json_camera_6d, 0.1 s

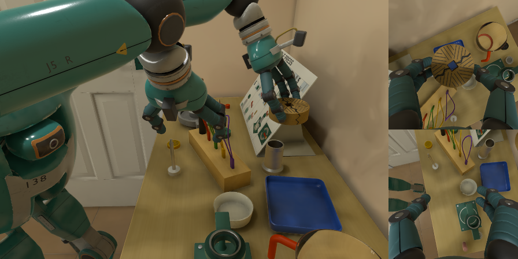R -11 0 471, 15 50 85, 98 5 -20, 89, tips 0 -54 146, 12 53 147, -12 52 147. L 192 -50 542, 45 87 22, -50 45 -74, 71, tips 0 44 145, 12 -45 147, -12 -44 147. Base. Camera 1281, -5 -87 -49
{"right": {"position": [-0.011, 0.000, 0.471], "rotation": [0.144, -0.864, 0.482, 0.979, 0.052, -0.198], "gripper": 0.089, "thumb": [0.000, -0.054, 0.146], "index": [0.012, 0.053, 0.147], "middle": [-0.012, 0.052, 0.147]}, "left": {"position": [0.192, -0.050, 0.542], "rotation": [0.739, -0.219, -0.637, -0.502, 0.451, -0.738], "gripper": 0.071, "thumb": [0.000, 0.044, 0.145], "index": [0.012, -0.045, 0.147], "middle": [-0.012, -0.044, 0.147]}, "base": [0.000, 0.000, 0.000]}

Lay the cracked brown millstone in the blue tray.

{"right": {"position": [-0.011, 0.013, 0.445], "rotation": [0.144, -0.864, 0.482, 0.979, 0.053, -0.198], "gripper": 0.090, "thumb": [0.000, -0.055, 0.146], "index": [0.012, 0.053, 0.147], "middle": [-0.012, 0.053, 0.147]}, "left": {"position": [0.206, -0.026, 0.553], "rotation": [0.775, -0.260, -0.576, -0.417, 0.475, -0.775], "gripper": 0.056, "thumb": [0.000, 0.014, 0.139], "index": [0.012, -0.019, 0.143], "middle": [-0.012, -0.020, 0.143]}, "base": [0.000, 0.000, 0.000]}
